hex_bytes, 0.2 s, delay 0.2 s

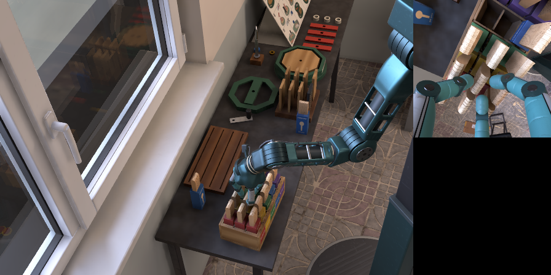R 9 1346 992, -7 100 3, 91 7 -42, 26, tips 0 -22 153, 18 10 152, -18 10 151. Base. Camera 1527, -7 73 68, 100 9 0

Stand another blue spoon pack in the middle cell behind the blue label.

82A6DA7428A78037E5B40800800800800800800800800800800800800
